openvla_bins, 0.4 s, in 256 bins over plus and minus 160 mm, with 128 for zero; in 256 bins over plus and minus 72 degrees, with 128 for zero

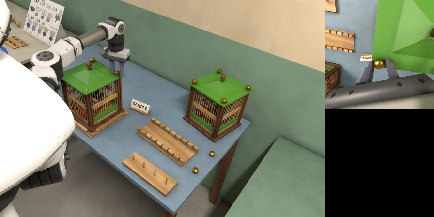R -215 -171 1211, -7 78 63, -95 -25 20, 33. Base. Camera 889, 7 -78 -63

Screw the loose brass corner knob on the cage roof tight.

128 128 128 133 72 83 75 128 128 128
